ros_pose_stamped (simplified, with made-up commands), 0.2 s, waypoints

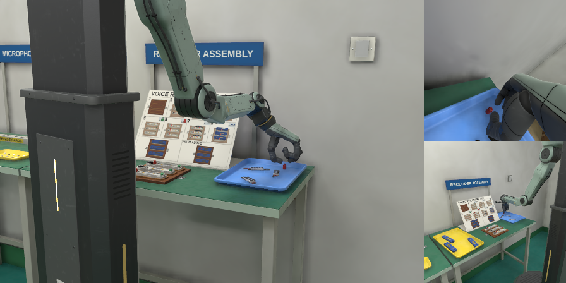R 719 -41 26, 4 -3 -100, 69 -72 5, 7, tips 22 37 129, 23 75 131, 8 52 90, -13 48 79. Base. Camera -623 -744 399, 77 60 -19, 62 -79 1
pose: {position: {x: 0.7186, y: -0.0410, z: 0.0261}, orientation: {x: 0.928, y: 0.373, z: 0.010, w: 0.022}}
gripper: {position: 0.0074}
thumb: {thumb_x: 0.0218, thumb_y: 0.0371, thumb_z: 0.1288}
index: {index_x: 0.0235, index_y: 0.0752, index_z: 0.1311}
middle: {middle_x: 0.0075, middle_y: 0.0520, middle_z: 0.0896}
ring: {ring_x: -0.0133, ring_y: 0.0483, ring_z: 0.0794}
base: {forward: 0.0000, left: 0.0000, turn_left: 0.000}

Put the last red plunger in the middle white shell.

pose: {position: {x: 0.7241, y: -0.0392, z: 0.0064}, orientation: {x: 0.926, y: 0.377, z: 0.010, w: 0.022}}
gripper: {position: 0.0069}
thumb: {thumb_x: 0.0218, thumb_y: 0.0375, thumb_z: 0.1288}
index: {index_x: 0.0232, index_y: 0.0751, index_z: 0.1310}
middle: {middle_x: 0.0084, middle_y: 0.0521, middle_z: 0.0890}
ring: {ring_x: -0.0133, ring_y: 0.0481, ring_z: 0.0791}
